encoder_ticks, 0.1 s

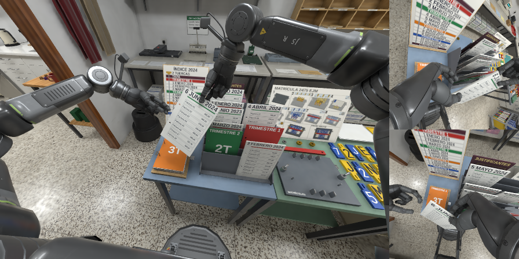R joints 112 17 -92 75 -65 83 -96, 463 42 355, -51 47 -72, 76 -15 -64, 0, tips 15 39 124, 24 53 125, 6 52 125, -10 43 56, -22 42 51. L joints 92 64 -88 94 134 -61 55, 459 188 298, -38 -88 -29, -77 13 62, 33, tips 15 -23 124, 24 -71 126, 6 -71 125, -10 -41 66, -21 -40 59. Torso joints 375. Base. Head 8 45. Camera 75 14 600, 70 10 -71, 14 -99 0
3321,2236,997,2902,1311,2994,958,0,15,39,124,24,53,125,6,52,125,-10,43,56,-22,42,51,3089,2780,1052,3119,3569,1355,2671,33,15,-23,124,24,-71,126,6,-71,125,-10,-41,66,-21,-40,59,375,0,0,2048,2140,2560

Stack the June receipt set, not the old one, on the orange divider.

3319,2237,998,2904,1312,2991,961,0,16,59,116,21,45,121,6,43,120,-11,43,56,-21,41,52,3083,2771,1072,3114,3588,1355,2634,33,15,-23,124,24,-70,126,6,-71,125,-10,-41,66,-21,-40,59,375,0,0,2048,2139,2560
